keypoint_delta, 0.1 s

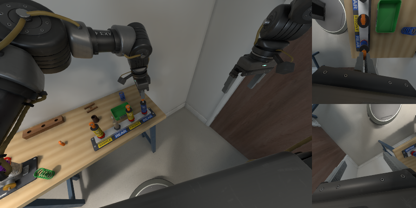R 328 279 335, 0 100 0, -97 0 -23, 110. L -73 406 417, 0 100 0, -37 0 93, 7. Base. Camera 583, 0 75 66, 100 0 0

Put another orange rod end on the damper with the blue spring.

R500500500 L498505500504500494500500507 B500500500
